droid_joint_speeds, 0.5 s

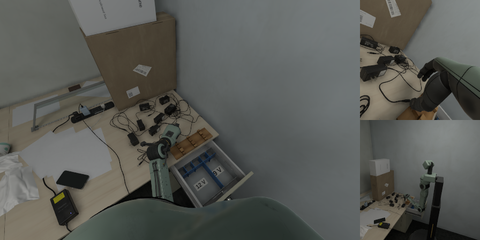R joints 28 -3 111 -33 -59 40, 511 -327 277, 21 -31 -93, 42 -83 37, 65, tips 19 14 149, 30 98 150, 8 98 150, -13 48 79. Torso joints 642. Base. Head -39 50. Camera 90 -48 1040, 49 -40 -77, -63 -78 0

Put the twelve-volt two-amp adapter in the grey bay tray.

[-0.70, 0.04, -0.26, -0.74, -0.20, 1.25, 0.43, 0.000, 0.000, 0.000, 0.000, 0.000, 0.000, 0.000, 0.000, 0.000, 0.000, 0.000, 0.000, 0.000, 0.000, 0.000, 0.000, 0.00, 0.00]
